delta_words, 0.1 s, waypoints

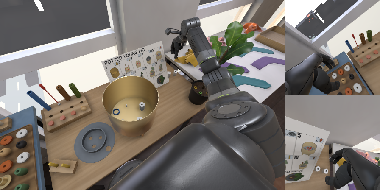R 218 465 688, 2 99 -13, -4 13 99, 46, tips 15 16 124, 24 77 126, 6 77 125, -10 40 66, -21 39 59. L -546 355 128, 1 100 -1, 58 -1 -82, 46, tips 15 -17 124, 24 -77 126, 7 -77 126, -10 -40 66, -22 -39 59. Base. Head -36 52. Camera 678, 1 80 60, 100 -2 0

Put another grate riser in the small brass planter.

R right 4 down 106 away 15 tipnear 1 ccw 13 close 1t500500500i500500500r500500500l500500500 L right 0 tipaway 0 open 1t501500500r500500499l500500499 B500500500 E504500
